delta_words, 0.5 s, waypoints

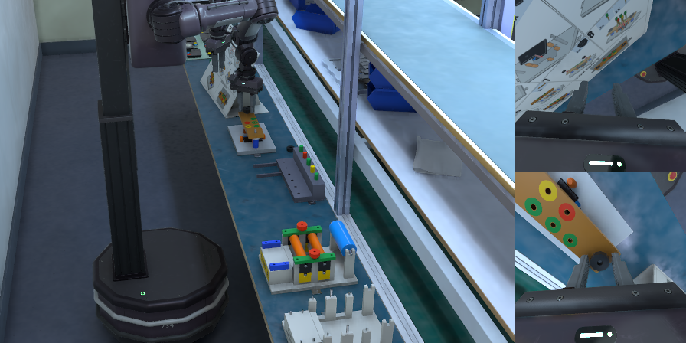R -40 1145 2586, 0 100 0, -89 0 45, 35. L -152 1080 2837, 0 100 0, -48 0 -88, 37. Base. Camera 1238, 0 48 88, 100 0 0

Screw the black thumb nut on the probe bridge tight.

R right 1 ccw 42 tipleft 1 L right 0 B500500500
